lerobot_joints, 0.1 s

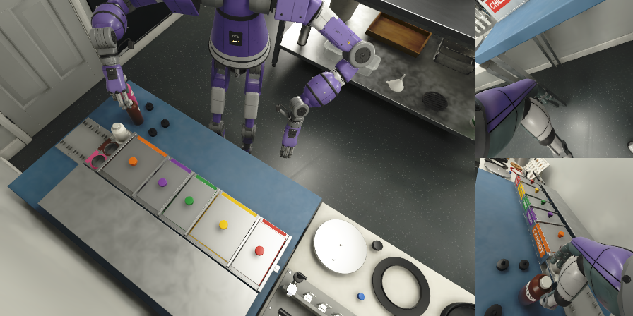R joints -22 59 36 124 71 -65 -6, 335 -378 1010, 0 0 -100, 94 34 0, 62, tips 15 8 124, 24 86 125, 7 85 126, -10 40 66. L joints 30 66 -73 109 15 -44 72, 273 279 750, -25 0 -97, -97 1 25, 96, tips 15 12 123, 21 -106 124, 4 -106 125, -13 -107 122. Torso joints 518. Base. Camera 961 127 1894, -45 -4 -89, -16 99 3
{"right_j1.pos": -22.3, "right_j2.pos": 58.9, "right_j3.pos": 36.1, "right_j4.pos": 124.4, "right_j5.pos": 71.4, "right_j6.pos": -64.5, "right_j7.pos": -6.5, "right_grip.pos": 65, "right_thumb_x.pos": 15.1, "right_thumb_y.pos": 8.0, "right_thumb_z.pos": 124.5, "right_index_x.pos": 23.9, "right_index_y.pos": 85.6, "right_index_z.pos": 125.1, "right_middle_x.pos": 6.8, "right_middle_y.pos": 85.5, "right_middle_z.pos": 125.5, "right_ring_x.pos": -9.8, "right_ring_y.pos": 40.0, "right_ring_z.pos": 66.0, "left_j1.pos": 29.6, "left_j2.pos": 66.0, "left_j3.pos": -72.6, "left_j4.pos": 109.4, "left_j5.pos": 14.6, "left_j6.pos": -44.4, "left_j7.pos": 72.2, "left_grip.pos": 100, "left_thumb_x.pos": 15.1, "left_thumb_y.pos": 12.0, "left_thumb_z.pos": 123.1, "left_index_x.pos": 21.1, "left_index_y.pos": -105.7, "left_index_z.pos": 124.2, "left_middle_x.pos": 4.0, "left_middle_y.pos": -106.2, "left_middle_z.pos": 125.3, "left_ring_x.pos": -12.5, "left_ring_y.pos": -106.9, "left_ring_z.pos": 121.5, "t1.pos": 517.8, "forward.pos": 0.0, "left.pos": 0.0, "turn_left.pos": 0.0}

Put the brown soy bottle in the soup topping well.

{"right_j1.pos": -22.3, "right_j2.pos": 58.6, "right_j3.pos": 35.2, "right_j4.pos": 124.0, "right_j5.pos": 70.8, "right_j6.pos": -63.8, "right_j7.pos": -6.8, "right_grip.pos": 65, "right_thumb_x.pos": 15.2, "right_thumb_y.pos": 8.0, "right_thumb_z.pos": 124.4, "right_index_x.pos": 23.8, "right_index_y.pos": 85.7, "right_index_z.pos": 125.1, "right_middle_x.pos": 6.7, "right_middle_y.pos": 85.6, "right_middle_z.pos": 125.6, "right_ring_x.pos": -9.7, "right_ring_y.pos": 39.9, "right_ring_z.pos": 66.1, "left_j1.pos": 29.5, "left_j2.pos": 66.0, "left_j3.pos": -72.6, "left_j4.pos": 109.4, "left_j5.pos": 14.6, "left_j6.pos": -44.4, "left_j7.pos": 72.2, "left_grip.pos": 100, "left_thumb_x.pos": 15.1, "left_thumb_y.pos": 12.0, "left_thumb_z.pos": 123.1, "left_index_x.pos": 21.1, "left_index_y.pos": -105.7, "left_index_z.pos": 124.2, "left_middle_x.pos": 4.0, "left_middle_y.pos": -106.2, "left_middle_z.pos": 125.3, "left_ring_x.pos": -12.5, "left_ring_y.pos": -106.9, "left_ring_z.pos": 121.5, "t1.pos": 517.8, "forward.pos": 0.2, "left.pos": 0.2, "turn_left.pos": 0.0}
